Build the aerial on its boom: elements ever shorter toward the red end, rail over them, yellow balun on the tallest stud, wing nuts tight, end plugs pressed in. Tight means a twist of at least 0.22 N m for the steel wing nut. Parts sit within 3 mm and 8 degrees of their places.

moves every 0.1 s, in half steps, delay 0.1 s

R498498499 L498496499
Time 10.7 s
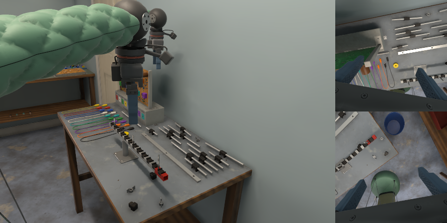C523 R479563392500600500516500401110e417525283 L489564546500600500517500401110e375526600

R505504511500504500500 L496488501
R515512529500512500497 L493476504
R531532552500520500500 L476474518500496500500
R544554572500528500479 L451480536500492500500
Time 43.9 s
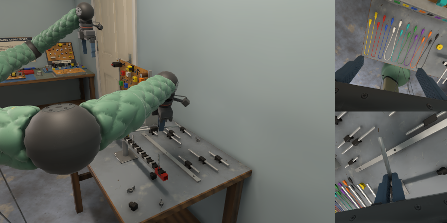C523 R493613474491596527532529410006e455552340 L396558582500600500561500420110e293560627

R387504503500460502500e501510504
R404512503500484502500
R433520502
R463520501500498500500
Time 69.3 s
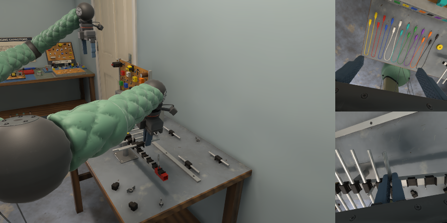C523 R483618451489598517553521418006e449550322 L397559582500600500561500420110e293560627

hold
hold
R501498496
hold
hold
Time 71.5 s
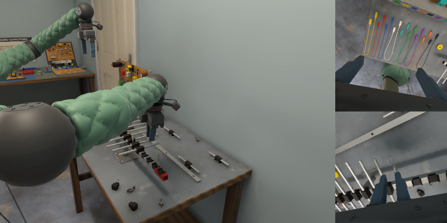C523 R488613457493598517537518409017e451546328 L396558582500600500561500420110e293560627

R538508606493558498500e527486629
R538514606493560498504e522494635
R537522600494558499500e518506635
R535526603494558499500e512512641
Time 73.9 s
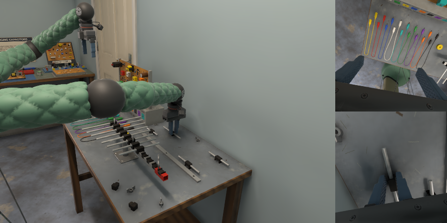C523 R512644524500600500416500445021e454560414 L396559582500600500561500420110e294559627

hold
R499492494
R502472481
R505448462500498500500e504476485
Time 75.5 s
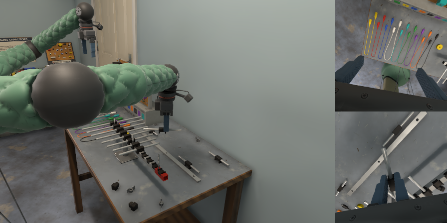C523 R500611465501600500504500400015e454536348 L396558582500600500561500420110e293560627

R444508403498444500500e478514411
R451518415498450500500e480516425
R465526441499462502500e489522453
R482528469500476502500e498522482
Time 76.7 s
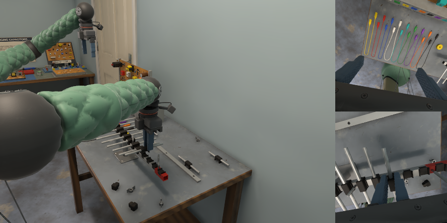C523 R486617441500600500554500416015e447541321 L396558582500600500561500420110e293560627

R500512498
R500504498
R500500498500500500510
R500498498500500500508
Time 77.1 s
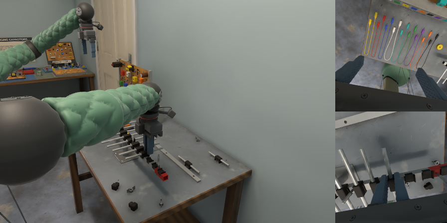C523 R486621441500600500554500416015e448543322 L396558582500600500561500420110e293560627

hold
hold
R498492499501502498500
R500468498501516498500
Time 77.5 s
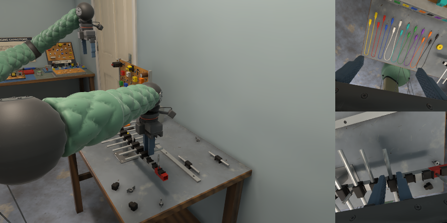C523 R486621441500600500554500416023e448543322 L397559582500600500561500420110e293560627

R503438497500532500500
R513412501500546500500e498460517
R526404504500554500500e497452523
R547424509500554500500e505466536
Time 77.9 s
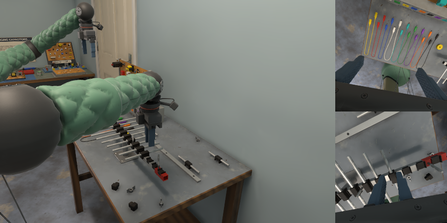C523 R488609441500600500534500406023e447537322 L396558582500600500561500420110e293560627

R569462512500552500500e514488548
R584510517500554500500e522508558
R593544517500560500500
R588568516500562500500
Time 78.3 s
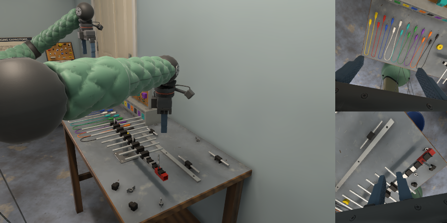C523 R502601444500600500493500400023e448532330 L396559582500600500561500420110e293560627

R582580515501564498500
R576586515501564498500
R571588514500562498500e525552570
R562588512500558498500e523552569
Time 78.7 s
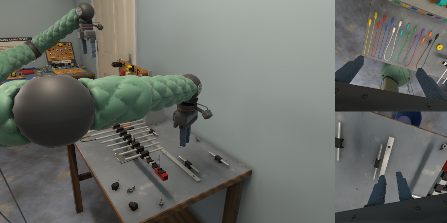C523 R521617448499600500448500415023e454541341 L397559582500600500561500420110e293560627

R552580510501554498500e519550561
R536562506501540498500e513544546
R519540502500524498500
R506520499500512498500
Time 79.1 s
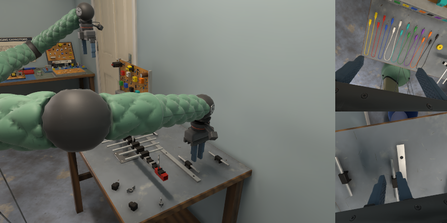C523 R533635450499600500419499441023e457549351 L397559582500600500561500420110e293560627

hold
R498498499
hold
R498496500500502500500
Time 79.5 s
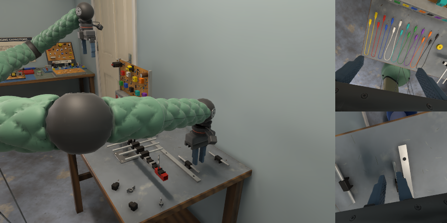C523 R533637450500600500416500445023e458550353 L396558582500600500561500420110e293560627

R493484504500510500500
R485474508502520500500
R474482512502526500500
R469500518500528500500
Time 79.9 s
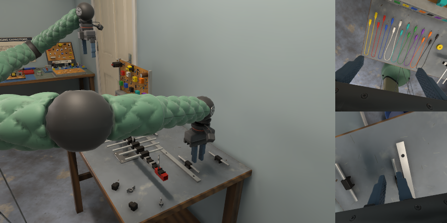C523 R532635452500600500412500452023e458549353 L397559582500600500561500420110e293560627

R477512514500524500500
R489516507500518500500
R496510499
hold
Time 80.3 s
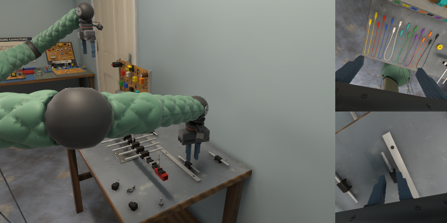C523 R528637455500600500405500468023e458549353 L396559582500600500561500420110e293560627

hold
R498496499
hold
hold
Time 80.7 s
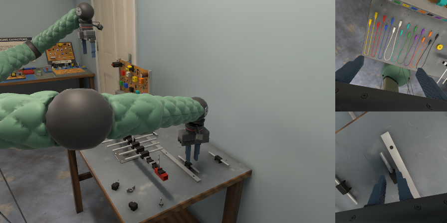C523 R528637455500600500405500469023e458549353 L396558582500600500561500420110e293560627

R498500499500488500500
R497500497500474500500
R495502497500466500500
R495504497500468500500
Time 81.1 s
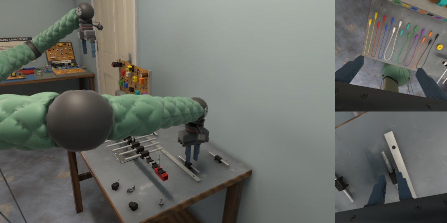C523 R528638455500600500410500457023e458549353 L396559582500600500561500420110e293560627

R496514499500480500500
R498524499
R500522498
R500514498
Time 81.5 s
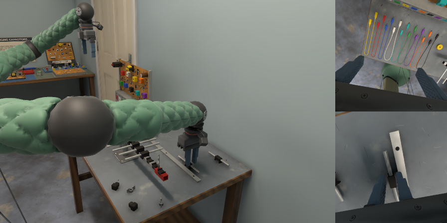C523 R527642455500600500416500446023e458552353 L396559582500600500561500420110e293560627

R497506497
R497500497502500500477
hold
hold
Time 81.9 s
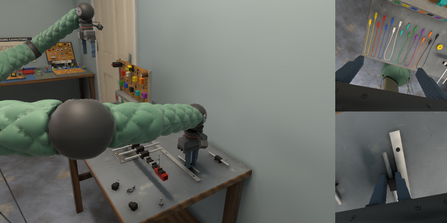C523 R527644455500600500416500446015e458554353 L396559582500600500561500420110e293560627

hold
R498494499500498500500
R498474499500486500500e502494516
R495450497500470500500
R490426492500454500500
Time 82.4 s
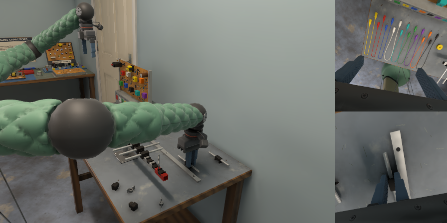C523 R527642455500600500418500443015e458552353 L397559582500600500561500420110e293560627

R483414488500444500500
R475410481500440500500
R466414477500440500500
R456422472500440502500e488472468
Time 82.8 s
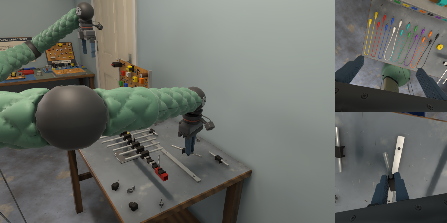C523 R524625453501600500447500415015e456545347 L396559582500600500561500420110e293560627

R446430466500438502500e484470459
R437446460500438500500
R427460454498438500500
R424482450498440500500
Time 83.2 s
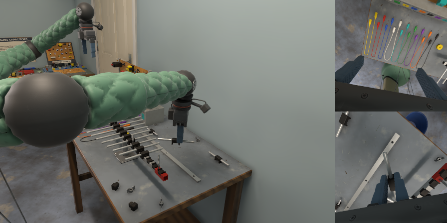C523 R512610446501600501491501400015e451537335 L396559582500600500561500420110e293560627

R422502451500438502500
R430520457500444502500e487518454
R442532465500450500500e489518464
R464532478500464500500
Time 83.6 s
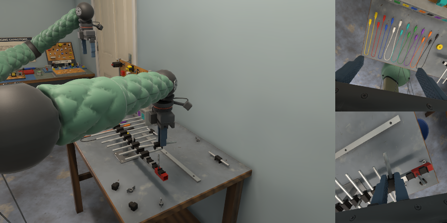C523 R496610436500600500536500407015e446538320 L396558582500600500561500420110e293560627

R480526486499476502500
R490514492499488502500
R495504497500496500500
hold
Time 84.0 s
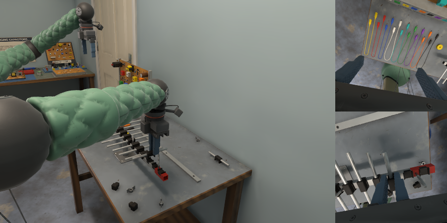C523 R491616433499600500554500416015e445541316 L397559582500600500561500420110e293560627

hold
R499508496
R499520496
R499520496
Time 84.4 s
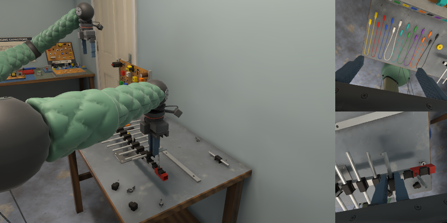C523 R491617433500600500554500416015e445542316 L396558582500600500561500420110e293560627

R500512498
R498504499
R498502499500500500510
R500500498500500500508
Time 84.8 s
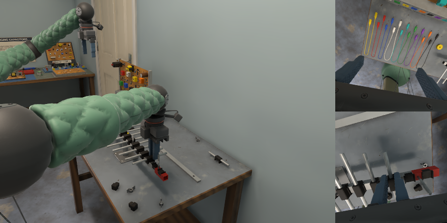C523 R491621433500600500554500416015e446543316 L396559582500600500561500420110e293560627

hold
hold
R498492499
R500472498502504500500
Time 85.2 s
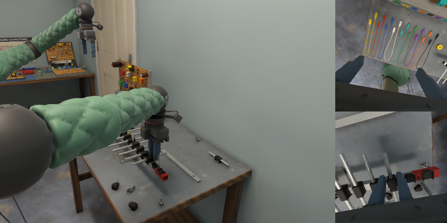C523 R491621433500600500554500416023e446544316 L396559582500600500561500420110e293560627

R506452501502512500500
R528450512500526500500e509480531
R551464525500538500500e519482555
R577484537500550500500
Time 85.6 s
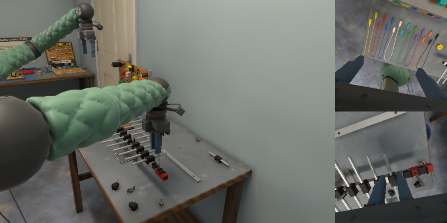C523 R494613434500600500546500411023e446540318 L396558582500600500561500420110e293560627

R591504544500556500500
R593518545500558498500
R593526543500560498500e531520595
R592530541500558498500e531526602
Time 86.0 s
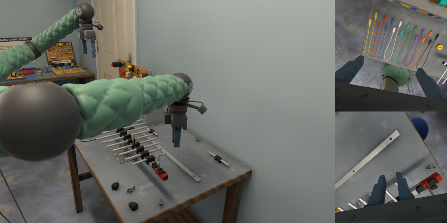C523 R513614443499600500506500400023e452541333 L397559582500600500561500420110e293560627

R590532542500558498500e527534605
R591538544501558498500e524540607
R593540543501560498500
R588542542500560498500
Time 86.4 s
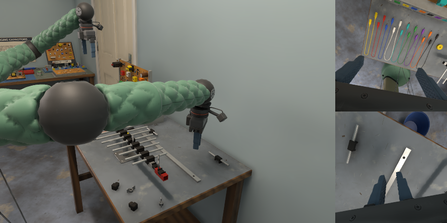C523 R534621453499600500463500407023e457545353 L396559582500600500561500420110e293560627

R586548541500558498500
R579546536501554498500
R567542529501548498500
R546534520500536498500
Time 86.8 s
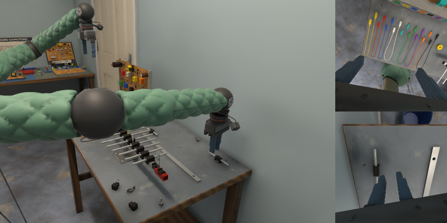C523 R553631462499600500427499432023e460556377 L397559582500600500561500420110e293560627

R523524509500522498500
R509512502
hold
R499498496500500498500
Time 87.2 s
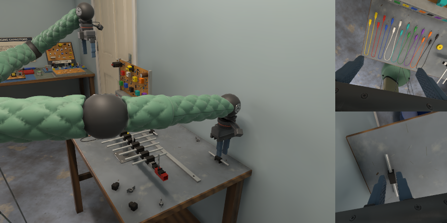C523 R560637466499600500415500447023e459563389 L396559582500600500561500420110e293559627

hold
R498500499
R497514497
R497528497
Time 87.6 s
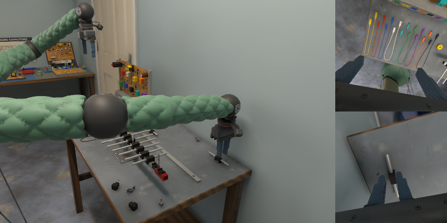C523 R560638466500600500415500447023e459563390 L396559582500600500561500420110e293559627

R497526497
R497518497
R497508497
R495502497500500500477
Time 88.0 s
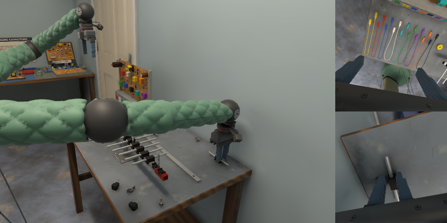C523 R560643466500600500415500447023e459566390 L397559582500600500561500420110e293559627

hold
hold
hold
R497494497
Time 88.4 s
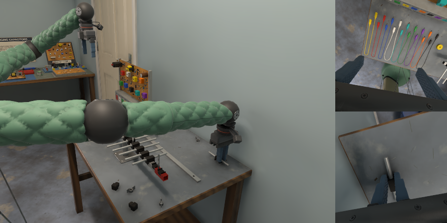C523 R560644466500600500415500447015e459566390 L396559582500600500561500420110e293559627

R492484494500492500500
R483472490500482500500
R460462479500470500500
R432454467500458500500
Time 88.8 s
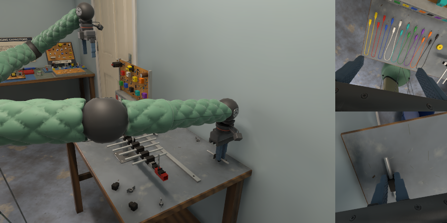C523 R558641464500600500421500439015e460564387 L397559582500600500561500420110e293559627

R417444456502450500500e501450403
R410438452502444501500
R410436452500442502500
R412436449499442502500
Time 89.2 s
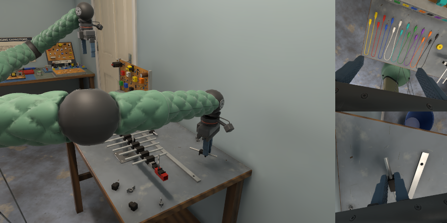C523 R540629455501600500450501413015e459551362 L396558582500600500561500420110e293560627

R413440447499442502500
R412440441500440502500
R411444439500442502500e476476419
R412446435499442502500e473476422
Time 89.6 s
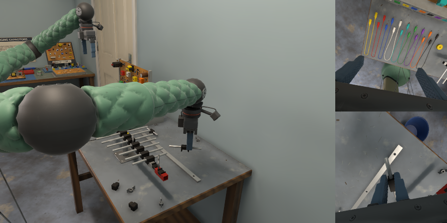C523 R521616444501600500492500400015e454543340 L396559582500600500561500420110e293560627

R412458433499442502500e471484423
R411472431500442502500e469494421
R425496438500448502500
R443520450499456502500
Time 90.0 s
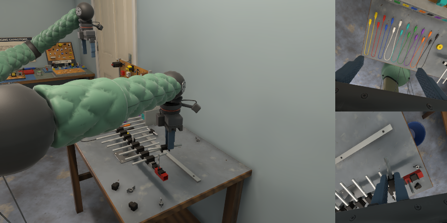C523 R502609430501600500534500406015e446538320 L396559582500600500561500420110e293560627

R466534471499468502500
R485532487500478500500
R495518495
hold
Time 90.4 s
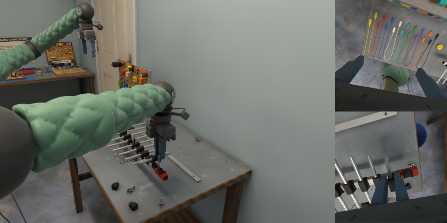C523 R496616425500600500554500416015e443542311 L397559582500600500561500420110e293560627

R497498497500500500500
hold
hold
R500510498
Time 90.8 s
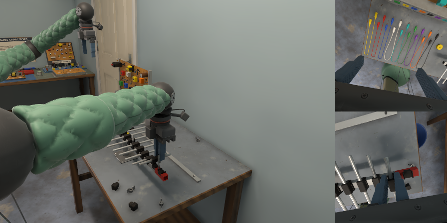C523 R496616425500600500554500416015e443542311 L396558582500600500561500420110e293560627

R500522498
R500520498
R500512498
hold
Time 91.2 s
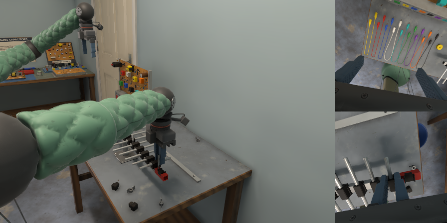C523 R496620425500600500554500416015e443544311 L397559582500600500561500420110e293560627

R498500499500498500510
R498498499500498500508
hold
hold
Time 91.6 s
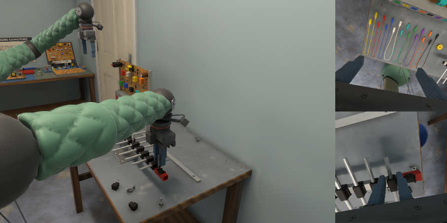C523 R496621425500600500555500416024e444545311 L396559582500600500561500420110e293560627

R500494498
R498476500
R497456511e504478517
R494452545
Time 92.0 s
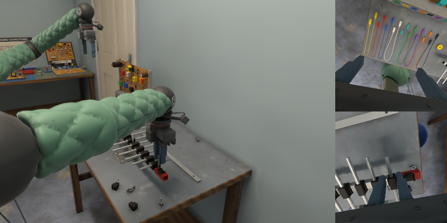C523 R496618425500600500555500416023e443544312 L397559582500600500561500420110e293560627

R491460582
R489476608
R487486616500506500497e539494610
R488494620502528500500e535490617
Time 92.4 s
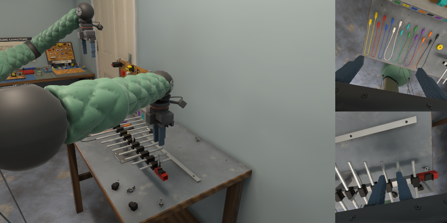C523 R495611445500600499554500416023e448539325 L396559582500600500561500420110e293560627

R487498618502550500500e529492619
R486504619502560500500e526500623
R486508619502562500500e522506624
R486516621502564500500e517508630
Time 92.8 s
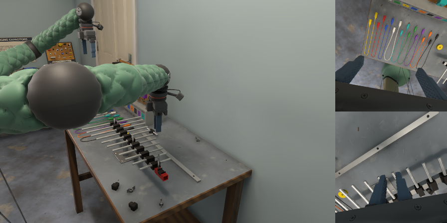C523 R493612471500600500520500402020e455536349 L397559582500600500561500420110e294560627

R488520620500566500500
R489526616500564498497
R487534616501564498500
R488542610501564498500
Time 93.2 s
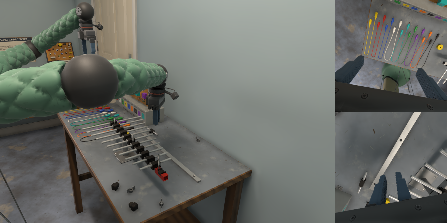C523 R491618499500600499471499404019e457537375 L396559582500600500561500420110e293559627

R490550601502562500500e490536622
R490564587502560500500
R493568563501554498500
R494560536501540498500
